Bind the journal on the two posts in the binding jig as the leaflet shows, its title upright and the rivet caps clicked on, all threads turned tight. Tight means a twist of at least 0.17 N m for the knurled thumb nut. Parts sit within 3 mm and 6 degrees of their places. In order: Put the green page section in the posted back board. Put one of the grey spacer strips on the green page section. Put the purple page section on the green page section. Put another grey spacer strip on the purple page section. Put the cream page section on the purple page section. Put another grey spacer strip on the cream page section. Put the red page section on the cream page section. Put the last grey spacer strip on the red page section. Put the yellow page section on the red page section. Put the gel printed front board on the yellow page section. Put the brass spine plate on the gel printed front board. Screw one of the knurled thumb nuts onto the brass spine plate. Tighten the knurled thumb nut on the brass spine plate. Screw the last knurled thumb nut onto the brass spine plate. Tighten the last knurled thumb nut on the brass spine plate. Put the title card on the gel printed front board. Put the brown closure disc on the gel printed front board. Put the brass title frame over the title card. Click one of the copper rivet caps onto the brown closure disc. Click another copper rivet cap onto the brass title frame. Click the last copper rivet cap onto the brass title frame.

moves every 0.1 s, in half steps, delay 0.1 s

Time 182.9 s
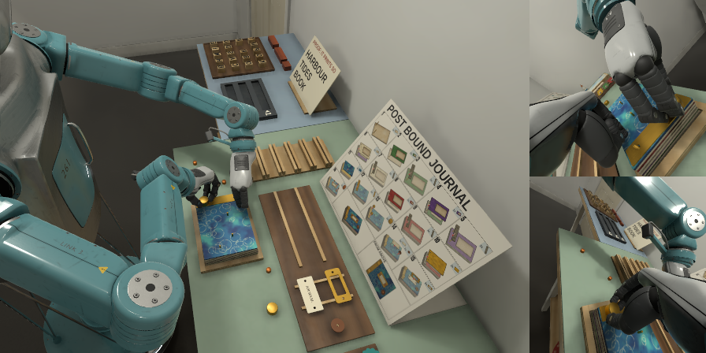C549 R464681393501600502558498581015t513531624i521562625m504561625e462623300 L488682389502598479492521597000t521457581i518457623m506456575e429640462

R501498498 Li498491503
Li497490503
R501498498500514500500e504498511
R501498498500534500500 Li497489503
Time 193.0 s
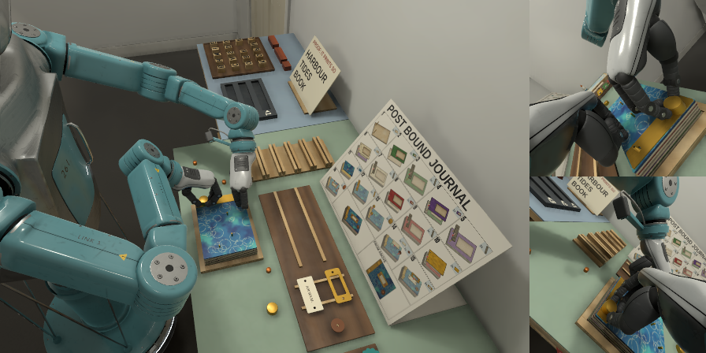C549 R464681392503600500597497526011t513533623i522563625m504555623e462635315 L488682389502598479492521597000t521456580i519461621m506456575e429640462

Li498494502
R498498508
Li498494503
Rt510514496i498487496
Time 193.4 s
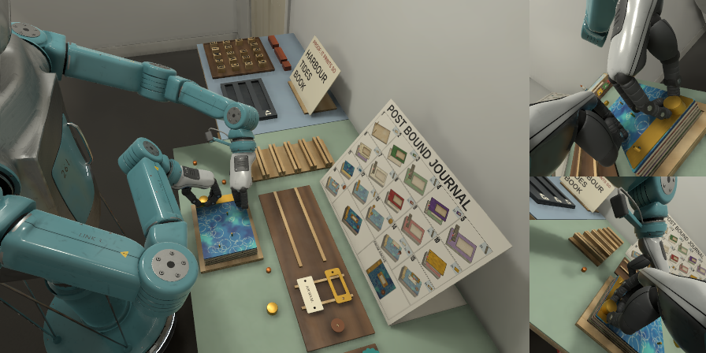C549 R464681391503600500597497525011t513533623i522563625m505554622e462635316 L488682389502598479492521597000t521456580i519460621m506456575e429640462

Rt503503499i499497499m499500500
Rt500499500i500501500m500501500 Li498495502
Rt501499500i501502500m500502500 Li498493502
Rt502499500i501502500m501503500
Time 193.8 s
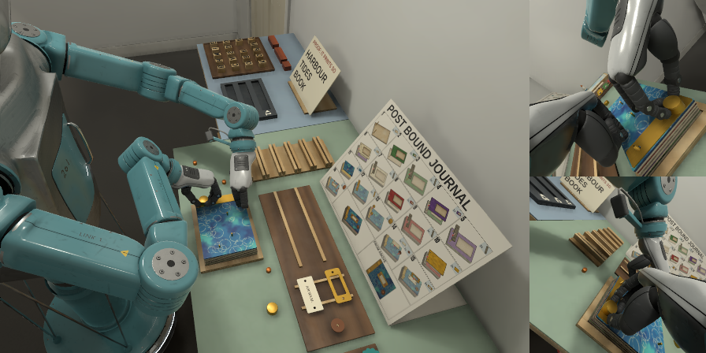C549 R464681392503600500597497525015t511530623i522565626m504555623e462635316 L488682389502598479492521597000t521456580i519460621m506456575e429640462

Rt502498500i500502500m500503500 Li497490503
Rt502494500i500506500m500510501
Rt503493501i499505500m500513502
Ri499503500m500513502 Li497491503
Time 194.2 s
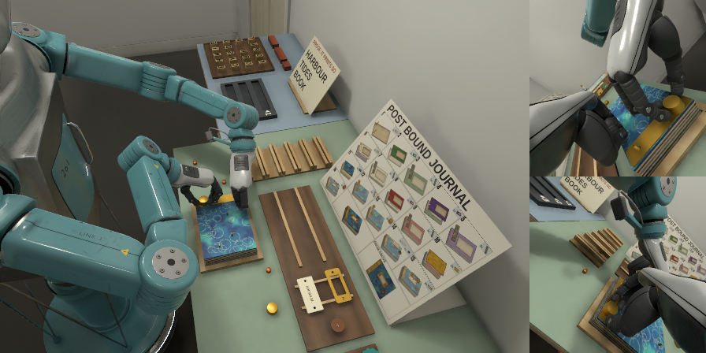C549 R464681393503600500597497525029t514524624i522570626m505567624e463635317 L488682389502598479492521597000t521456580i518457621m506456575e429640462

Rt501498501i499500500m500507502
R501500498m500501501
R501492498t500501500
R502488501 Li499498502
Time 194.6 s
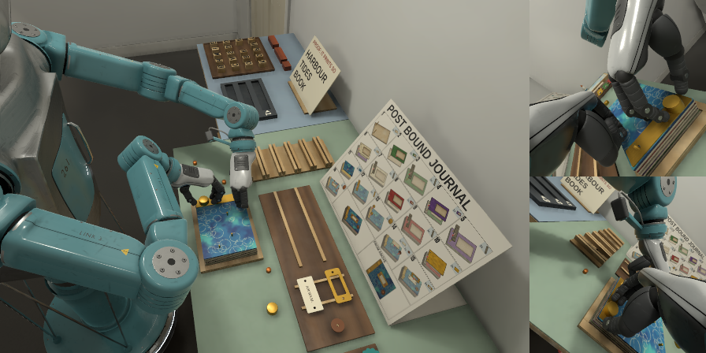C549 R464680393503600500597497525032t515523624i521570626m505571626e463635317 L488682389502598479492521597000t521456580i518457621m506456575e429640462

R502492501 Li498494503
Li499500501
hold
Li499500500
hold
